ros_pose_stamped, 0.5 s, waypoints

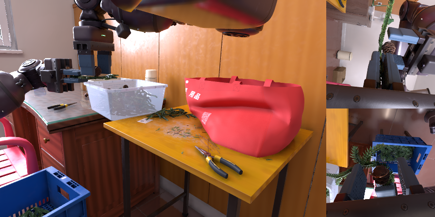R 576 -146 231, 1 1 -100, -94 35 0, 54. L 598 -91 211, -35 -94 0, 0 0 100, 8. Camera 38 -335 266, 97 2 -24, 2 -100 2
right_pose: {position: {x: 0.5760, y: -0.1464, z: 0.2311}, orientation: {x: -0.570, y: 0.822, z: 0.002, w: 0.004}}
right_gripper: {position: 0.0541}
left_pose: {position: {x: 0.5985, y: -0.0906, z: 0.2106}, orientation: {x: 0.697, y: -0.123, z: -0.126, w: 0.695}}
left_gripper: {position: 0.0082}

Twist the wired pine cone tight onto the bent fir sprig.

right_pose: {position: {x: 0.5759, y: -0.1462, z: 0.2312}, orientation: {x: -0.570, y: 0.822, z: 0.001, w: 0.004}}
right_gripper: {position: 0.0221}
left_pose: {position: {x: 0.5984, y: -0.0904, z: 0.2103}, orientation: {x: 0.697, y: -0.123, z: -0.126, w: 0.695}}
left_gripper: {position: 0.0073}
